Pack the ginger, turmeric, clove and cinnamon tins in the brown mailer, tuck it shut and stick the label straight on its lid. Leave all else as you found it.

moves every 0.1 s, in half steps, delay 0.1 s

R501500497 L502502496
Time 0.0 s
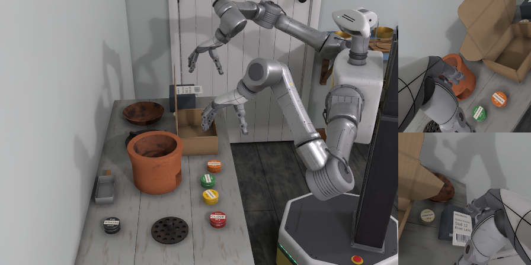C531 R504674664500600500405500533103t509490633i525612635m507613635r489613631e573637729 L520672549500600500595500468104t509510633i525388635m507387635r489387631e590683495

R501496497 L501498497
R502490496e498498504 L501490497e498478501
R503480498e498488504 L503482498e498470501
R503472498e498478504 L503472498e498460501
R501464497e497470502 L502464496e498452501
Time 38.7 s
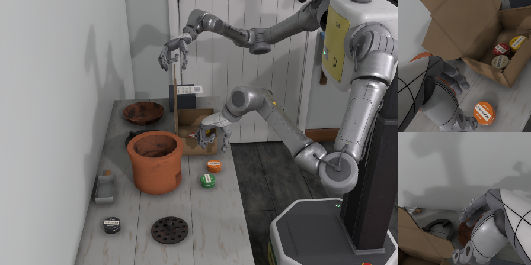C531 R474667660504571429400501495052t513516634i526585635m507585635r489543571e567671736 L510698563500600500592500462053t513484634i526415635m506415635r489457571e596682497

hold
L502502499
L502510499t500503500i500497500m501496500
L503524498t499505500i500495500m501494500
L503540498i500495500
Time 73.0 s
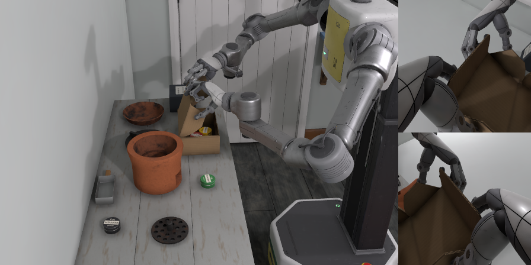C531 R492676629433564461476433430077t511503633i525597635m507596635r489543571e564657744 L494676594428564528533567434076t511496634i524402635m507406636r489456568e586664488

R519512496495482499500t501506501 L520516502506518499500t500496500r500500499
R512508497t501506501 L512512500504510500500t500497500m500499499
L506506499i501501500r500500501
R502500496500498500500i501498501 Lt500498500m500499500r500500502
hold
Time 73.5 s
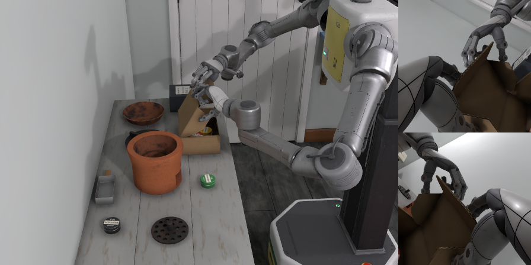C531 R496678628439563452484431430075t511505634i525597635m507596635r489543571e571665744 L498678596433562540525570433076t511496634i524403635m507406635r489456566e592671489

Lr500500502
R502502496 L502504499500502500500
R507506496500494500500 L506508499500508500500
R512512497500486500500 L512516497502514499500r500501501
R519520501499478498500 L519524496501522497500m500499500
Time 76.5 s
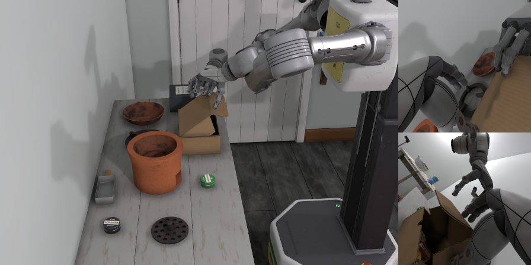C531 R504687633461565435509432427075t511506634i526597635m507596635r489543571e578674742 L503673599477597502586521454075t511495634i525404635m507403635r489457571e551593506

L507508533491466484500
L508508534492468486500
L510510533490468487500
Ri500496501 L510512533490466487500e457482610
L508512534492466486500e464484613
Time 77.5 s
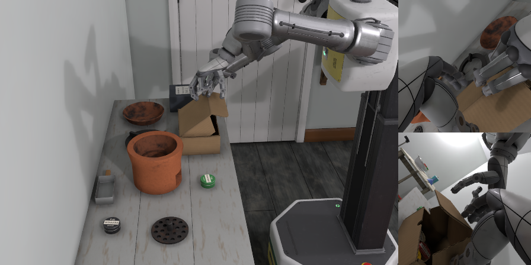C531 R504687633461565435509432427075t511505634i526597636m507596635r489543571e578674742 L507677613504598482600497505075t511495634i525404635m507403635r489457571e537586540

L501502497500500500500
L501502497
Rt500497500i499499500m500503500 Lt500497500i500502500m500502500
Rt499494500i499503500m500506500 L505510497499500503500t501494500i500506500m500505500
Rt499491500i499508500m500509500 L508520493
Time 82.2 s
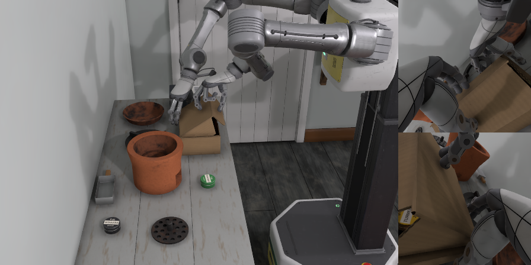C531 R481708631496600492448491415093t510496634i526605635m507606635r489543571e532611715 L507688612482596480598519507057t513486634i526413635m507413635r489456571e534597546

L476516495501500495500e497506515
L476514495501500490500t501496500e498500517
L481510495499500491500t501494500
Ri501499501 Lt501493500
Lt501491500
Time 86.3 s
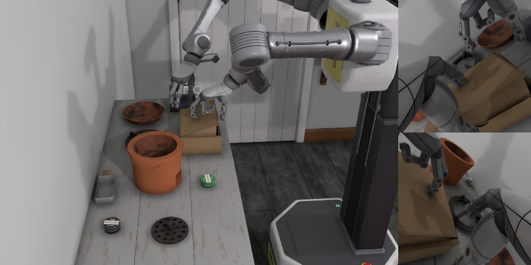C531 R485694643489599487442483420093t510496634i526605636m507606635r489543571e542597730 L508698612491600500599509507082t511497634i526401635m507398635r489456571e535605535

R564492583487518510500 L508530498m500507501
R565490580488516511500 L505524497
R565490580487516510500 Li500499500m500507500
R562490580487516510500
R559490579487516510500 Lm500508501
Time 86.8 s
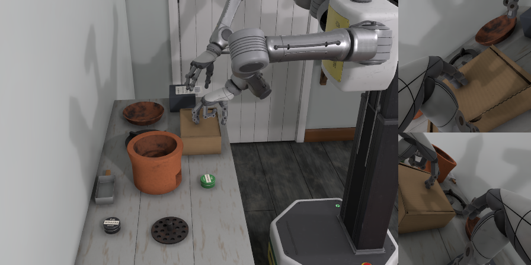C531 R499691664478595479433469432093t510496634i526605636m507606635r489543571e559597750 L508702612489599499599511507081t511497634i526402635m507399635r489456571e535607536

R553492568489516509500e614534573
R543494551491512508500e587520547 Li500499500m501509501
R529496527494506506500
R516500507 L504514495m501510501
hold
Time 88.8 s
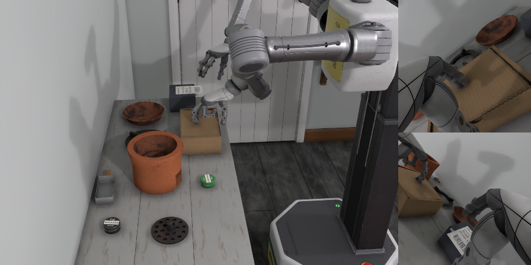C531 R510688683467591474428458444093t510496634i526605636m507606635r489543571e571587755 L508702612488599499599512507080t511497634i526401636m507401635r489456571e535607536

R504500495
hold
Lm500512500
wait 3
Lm500513500
hold
hold
R503504494499504505500t500502500i500499500m500497501 L507496496t500497500i500502500m500507500
R503508494495508512500t501505500i500495500m500493501 L504476495501502495500t501494500i500506500
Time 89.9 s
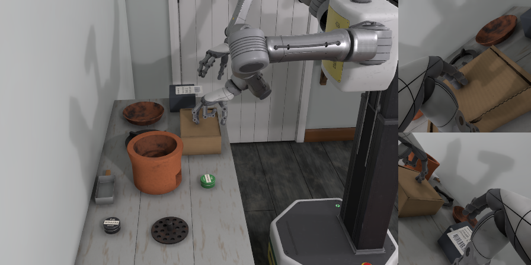C531 R510688683467591474428458444093t510496634i526605636m507606635r489543571e571587755 L508702612489599499599511507079t511497634i526401636m507403635r489456571e535607536

R504512495494514517500t501508500i500492500m500490500e501544513 L492460493501512497500t502491500i500509500m500504500
R504516495492518523500t502510500i500490500m500489500e501562518 L483456491499526498500t502489500i500511500m500506500
R505520497490520527500t502510500i500490500m500489500e497574515 L479468487499534498500t502489500i500511500m500509500
R505522497489520529500t502510500i500490500m500489500e496580514 L474482487501536497500t502489500i500511500m500510500
R504522495489522529500t502510500i500491500m500489500e493584508 L471488487501536497500t502490500i500511500m500511500
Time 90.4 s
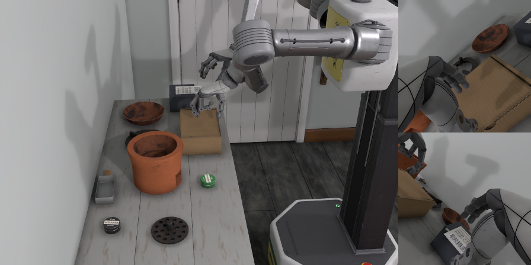C531 R510691683450583474430444456070t511507634i526594636m507593636r489543571e570598758 L505693611491600500599509491055t513485634i526414636m507414635r489456571e538599529

R504522495490522527500t502510500i500490499m500489499e495588503 L471488487499536498500t501491500i500507500m500510500
R502522496491520528500t502510500i500490499m500489499 L474488487499538498500t501493500i500506500m500505500
R502524496489520529500t502509500i500489500m500489500e498594497 L475488489501538497500t500498500i500504500m500503500e507478496
R503524494489520529500t502509500i500489500m500495500e504600495 L474490487502536499500t500498500e504478502
R504524495489522529500t501508500i500496500m500496500 L474488487502536499500t500499500m500502500e502478508
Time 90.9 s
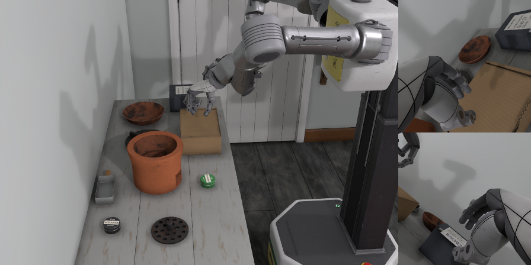C531 R509697683425562480442422477035t514523634i526577635m507574635r489543571e568627757 L497689608494600502589506454031t515473634i526427636m507426635r489456571e543592519

R501522495491522528500t500503500i500496500m500498500 L474488487499538498500t500493499i499504499m500505499r500500498
R500522493490520527500t500503500 L472488488499538498500t500499500i500501500m500501500r500501500
R497522495490520527500i500498500 L472490488501536497500i500499500m500499500r500500501
R493520495492518523500t500508499i499496499m500496499r500500498e505570476 L475488489502536499500r500500501
R483514494496512516500t500501500i500499500m500499500r500500501e514552488 L477488488500536500500i500499500
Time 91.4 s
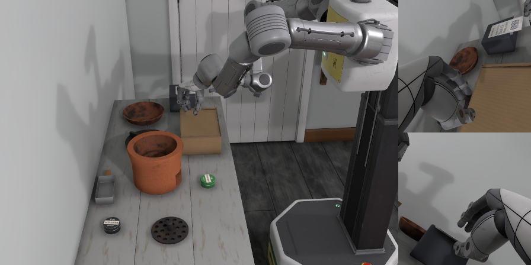C531 R508701683410542490458409493025t515529634i526571636m507571635r489543571e566645751 L490686605496600503570505429026t515470634i525429635m507429635r489457571e545587519

R474508494498508508500r500500501 L478488490499534498500
R470504496r500500501 L482492492499526498500
R473500497m500501500 L487494494499518498500
R484500496 L495498496500510500500
L501500497
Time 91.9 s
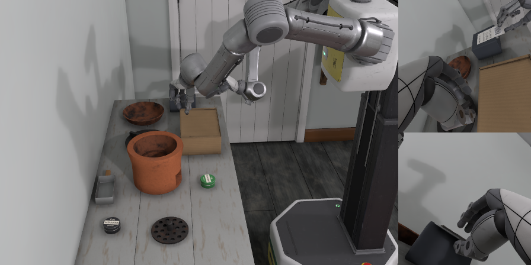C531 R501703683406535495465406498023t515530634i526570636m507570635r489543571e566652748 L484684603498600503549503413028t515471634i526427635m507427635r489457571e544582525

hold
hold
hold
hold
R502500499
R500500500
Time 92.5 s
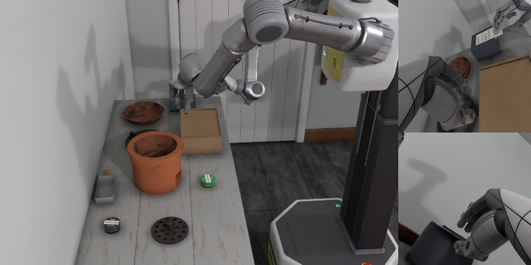C531 R500703683407535495465406498023t515530634i526570636m507570635r489543571e566652748 L484683603498600503548504412028t515471634i526427635m507427635r489457571e544582525

hold
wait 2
Rt501503500i500496500m500497500
Rt501505500i500495500m500495500
Ri500494500
Rt501504500i500494500m500495500
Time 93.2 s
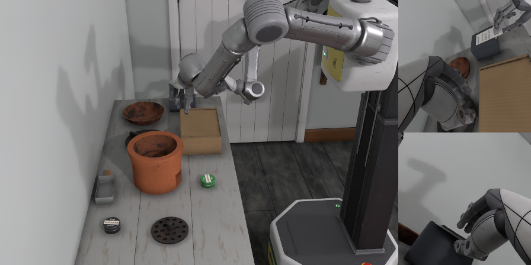C531 R500703683407535495465406498018t516533634i526567636m507568635r489543571e566652748 L484683603498600503548504412028t515471634i526427635m507427635r489457571e544582525

Rt501504500i500494500m500495500
Ri500494500m500495500
Rt501504500i500494500m500495500
Rt501504500i500494499m500495500
Rm500495500
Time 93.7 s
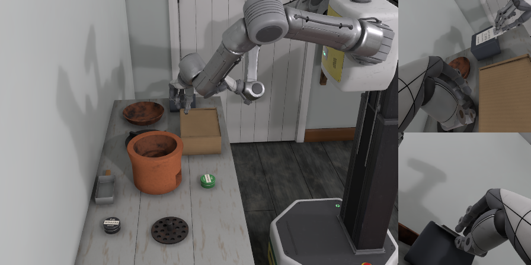C531 R500703683407535495465406498004t517539634i526559636m507561635r489543571e566652748 L484683603498600503548504412028t515471634i526427635m507427635r489457571e544582525

Rt501504500i500499500m500496500
Rt500502499i499498499m500499499
Rt500506498i499496499m499498499r500500498
Rt501510496i498494497m499496497r500500497
Rt501510497r500500497
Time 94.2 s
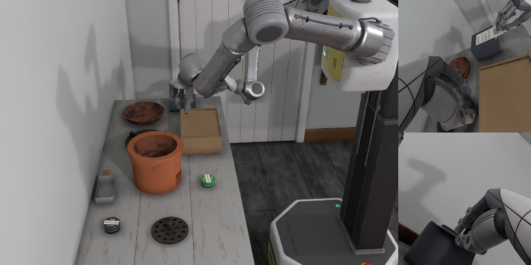C531 R500703683407535495465406498000t517541634i526556636m507556635r489543571e566652748 L484683603498600503548504412028t515471634i526427635m507427635r489457571e544582525

Rt501510497i498493498m500496498r500500497
Rt500510497r500500497
Rt500510497r500500497
Rt500510496r500500497
Rt500510496r500501497
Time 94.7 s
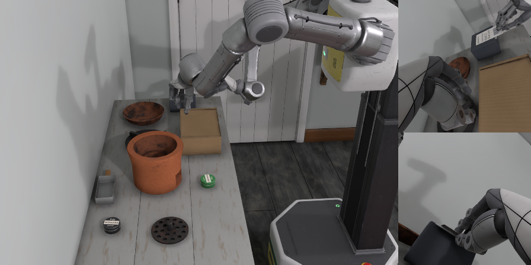C531 R500703683407535495465406498000t517542634i526555636m507556635r489543566e566652748 L484683603498600503548504412028t515471634i526427635m507427635r489457571e544582525

Rt500510496r500501497
R501496497t500510497r500501497
R501486497t500510497r500501498
R499476498t500510497
R496468498t500510497r500502499
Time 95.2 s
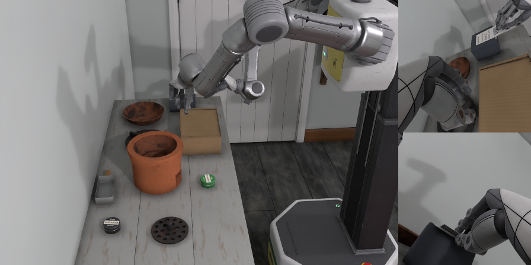C531 R500701683407535495465406498000t517542634i525555636m507555634r489545561e566651748 L484683603498600503548504412028t515471634i526427635m507427635r489457571e544582525

R496456498501500502500t500510497e499466514
R495444496t500509497e498458517
R498430497t499509497e506452522
R503414494t499509497e512444528
R505426472t499509497e500462512
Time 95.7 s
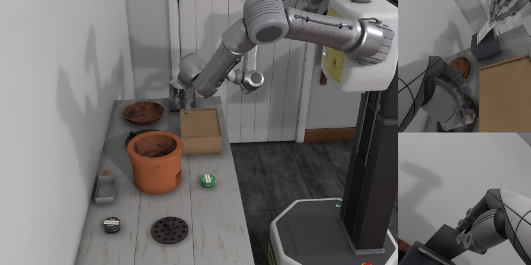C531 R498688683407535495465406498000t517542634i525555636m507555635r489547560e565643751 L484683603498600503548504412028t515471634i526427635m507427635r489457571e544582525

R500464433499498503500t499509497e475506477
R497492403t499509497e459538452
R499500394499500498500t499509497e455546443
R503498394t499509497e458544439
R508494394500500496500t499509497m499497499e461540437
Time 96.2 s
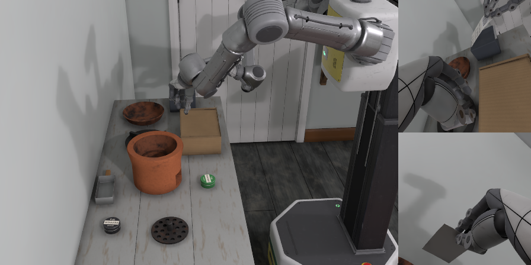C531 R498679665407535494465406498000t517542634i525555636m507555635r489547560e557645743 L484684603498600503548504412028t515471634i526427635m507427635r489457571e544582525

R511494395501500495500t499509497e474548439
R511494395501500495500t499509497e486556439
R512498396500500493500t499509497e494564439
R510500397500500493500t498509497e497562435
R511504399500500493500t498509497e497554430
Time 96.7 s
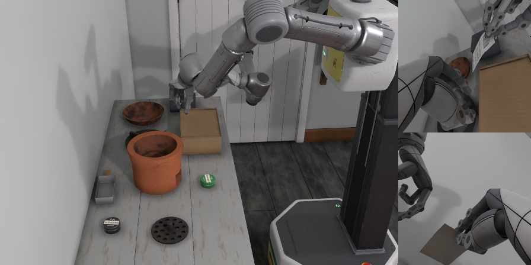C531 R500678635409541495459409498000t517542634i525555636m506556635r489547560e548665717 L484683603498600503548504412028t515471634i526427635m507427635r489457571e544582525

R510508402500500493500t498509497e507556431
R509512416499500491500t498509497e511546443
R508512438500500493500t498509497
R506508462t498509497
R503506482t498509497
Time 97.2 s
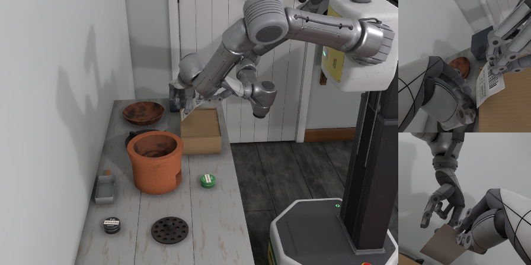C531 R502680614412547497453412498000t517542634i525555636m506556635r489547560e549675699 L484683603498600503548504412028t515471634i526427635m507427635r489457571e544582526

Rt497509497
Rt497509497
Rt497509497
R508508498t497509497
R515524498497502499500t497509497
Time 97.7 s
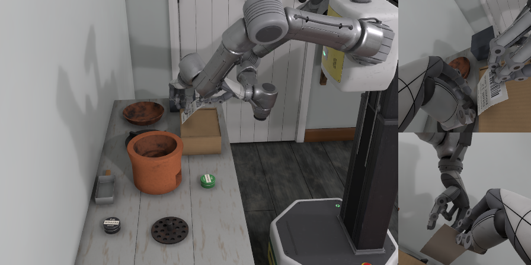C531 R502680613412547496453412498000t517542634i525554636m506556635r489547560e549676699 L484683603498600503548504412028t515471634i526427635m507427635r489457571e544582526

R522536499496504500500t497509497e536538514
R525538499t497509497e543542514
R525538499t497509497
R520538498500500500500t496509497m500498499
R515538498t496509497
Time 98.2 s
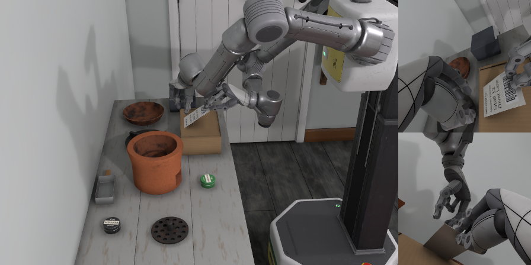C531 R507688613412547497453412500000t517542634i525554636m506556635r489547560e556684699 L484683603498600503548504412028t515471634i526427635m507427635r489457571e544581526

R512534497t496509497
R509526499t496509497
Rt496509497
R503504498t496509497
Rt496509497
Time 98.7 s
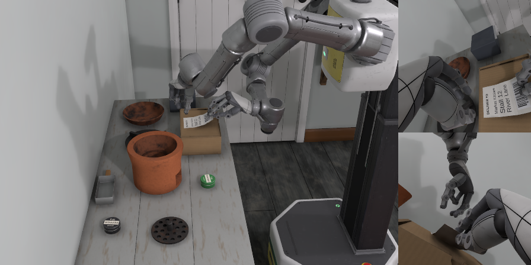C531 R509695613412547497453412500000t517542634i525554636m506556635r489547560e559687699 L484683603498600503548504412028t515471634i526427635m507427635r489457571e544582526

Rt495509497
R502500499500502500500t495509497 L504506500500504500500
R502500499500504500500t495509497 L508514507500510500500
R500502500500506496500t495509497e515510510 L511528515500516500500
R499500498501504490500t495509497e520514514 L516538523502524499500
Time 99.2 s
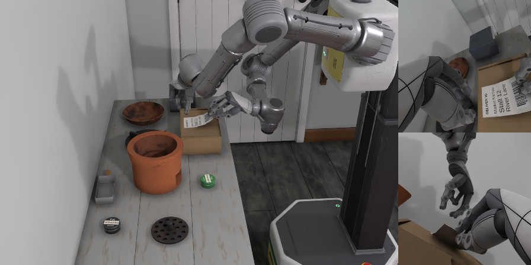C531 R510695613412547498453412501000t517542634i525554636m506556635r489547560e560687698 L485685604498600503545504411028t515471634i526427635m507427635r489457571e543582526

R496498498501500481500t495509497 L516546528500528500500
R495498499503500473500t495509497 L515550526501528502500
R495498499502500467500t495509497 L513548518501522502500
R494496497502500464500t495509497 L508542507
R494496497502500464500t495509497 L503532498
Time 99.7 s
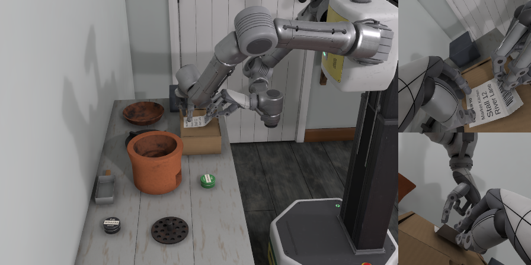C531 R508696613423564500436423501000t517542634i525554636m506556635r489547560e562690698 L488696611499600504523504403028t515471634i526427635m507427635r489457571e538593531

R494496497502500464500t495509497 L503522498
R493496495502500464500t495509497e489490504 L502514496
R491498496501500465500t495509497e486488504 L503514498
R492500498501500469500t496510497i499493498m500497499 L503512498502500499500
R495498499502500476500t496510497 Lt500501501
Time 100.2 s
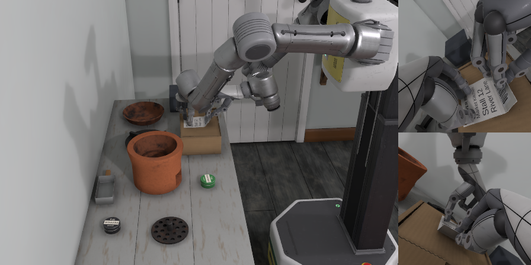C531 R507696613452587501413451500000t517542634i525554636m506556635r489547560e559688694 L488700611498600503523504403028t515471634i526427635m507428635r489457571e537596532

R498498497501500486500t496510496
Rt496510496 L502512496
Rt496511496
Rt496511496 Lt500500501
Rt496511496
Rt498505498i499497499m500499499
Rt500499500i500499500m500499500 L502514496
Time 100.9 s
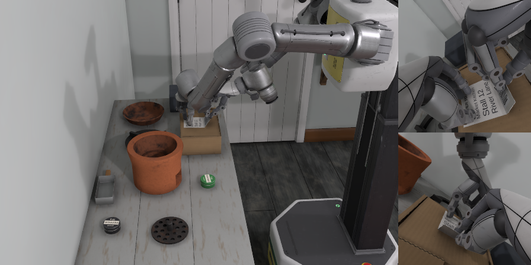C531 R506696613460592501408460500000t517542634i527554636m506556635r489547560e559688693 L488700611499600503522503403028t515471634i526427635m507428635r489457571e537595532

Ri500501500m500501500
Ri500502500
Rt500500499i501506502m500502500
Ri501504501m500502500
Rt499496499i501507500m500506500 Lt500501500
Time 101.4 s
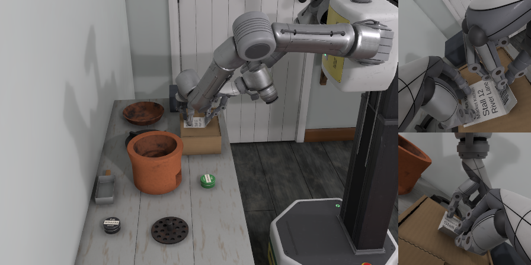C531 R507696613460591501409460500000t517539635i526554635m506556635r489547560e558688693 L488700611499600503522503403028t515471634i526427635m507428635r489457571e537595532

Rt499492500i500512500m500510500r500498505
Rt499491500m500508500r500497507
R502498499t499493500i499508500r500497507
Rr500499506
Rr500500504
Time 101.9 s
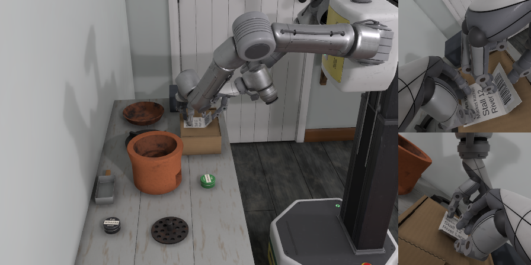C531 R506696613460591501409460500019t515531634i526567636m507566635r489544567e558688693 L488700611499600503523503403028t515471634i526427635m507428635r489457571e537595532

R506498499r500500503
R513498499
R518498499 Lt500501501
R518498499
R518496499t500498500
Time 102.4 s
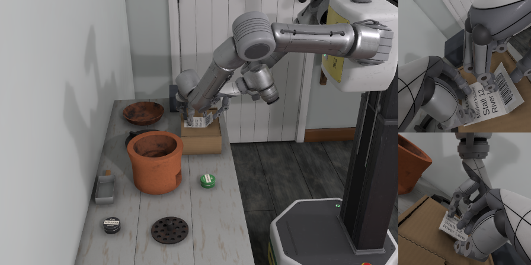C531 R508696613459591501409459500019t515531634i525567636m507566635r489543571e559688693 L488700611499600503523503403026t515470634i526427635m507428635r489457571e537595532

R518498499t500502500 Lt499503501
R515504498502500499500t501504500 Lt499504501
R513504499t501505500
R511502498 Lt499505501
R506502499
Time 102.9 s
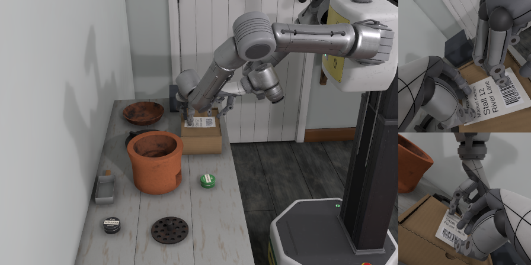C531 R512695613460591502409460500018t516532634i525567636m507566635r489543571e561689692 L488700611499600503523504403026t515470634i526427635m507428635r489457571e537596532

hold
Lt499505501
Lt499506500
hold
Lt499506501
R501504497
Re500494521 Lt499506502
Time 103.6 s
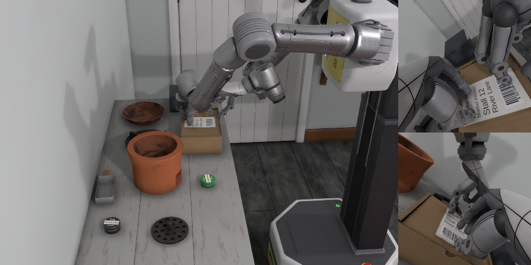C531 R513695613460591502409460500016t516534634i525567636m507566635r489543571e561690692 L488700611499600503523504403027t515470633i526427635m507428635r489457571e537596532

hold
R499502498
Lt499507501
R502500499 L501512495
R512494505 L503502494
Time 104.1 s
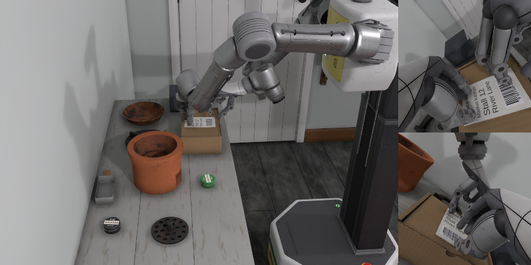C531 R513696613460591502409460500016t516534634i525567636m507566635r489543571e560689693 L488700611499600503523504403027t515470634i526427635m507428635r489457571e537596532

R525488515499498503500 L509492495
R531484538499494510500 L523488496t499506501
R532480560498492520500e527490602 L539490500t500499500
R527482575496488525500e534478631 L535502501t501496499
R520486579495486528500e544468643 L521514500t501495499
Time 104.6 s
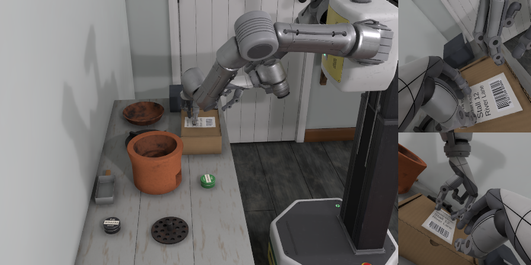C531 R519691623451587498413451496016t516534634i525567636m507566635r489543571e563689703 L493698611499600504523504403033t514476635i526427635m507428635r489457571e539594529

R517488581495486528500e554456649 L508518498
R517486581496486530500e563444649 L503512498
R517486578497486527500e567434639 L507498496
R516490572496486525500e567426628 L512490497t500498500
R513492555498490520500 L525488499
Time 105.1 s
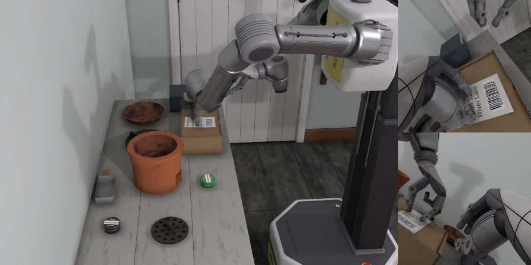C531 R522686647430570486431428488016t516534634i525567636m507566635r489543571e579676741 L496699611499600504523504403029t515472634i526427635m507428635r489457571e539595527

R509494536499492514500 L535494501
R505498516 L531506498
L519516496
L508518498t500501500
L504514500
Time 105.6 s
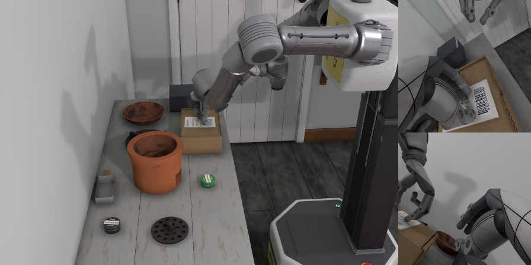C531 R523685652426565483436424485016t516534634i525567636m507566635r489543571e584670749 L502700612499600504523504403028t515471634i526427635m507428635r489457571e540595524

L506498499
L512488497
R503500498501500502500 L525488499
L537496500
R502500496 L532506500
